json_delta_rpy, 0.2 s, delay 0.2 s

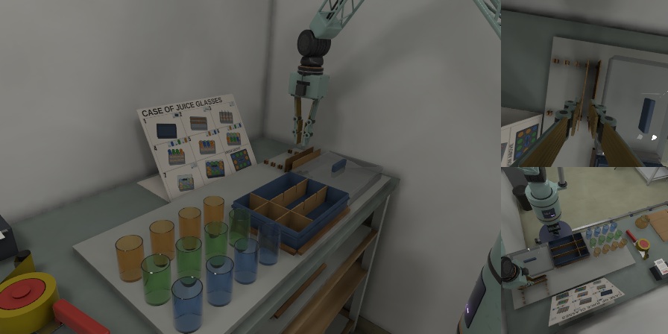R 780 -257 974, -1 1 -100, -100 -1 1, 20. Camera 201 780 1363, 57 -72 -40, -77 -64 5

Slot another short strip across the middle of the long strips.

{"arm": {"position": {"x": -0.3, "y": 0.0, "z": -3.4}, "rotation": {"roll": -0.2, "pitch": 0.3, "yaw": -0.2}}}
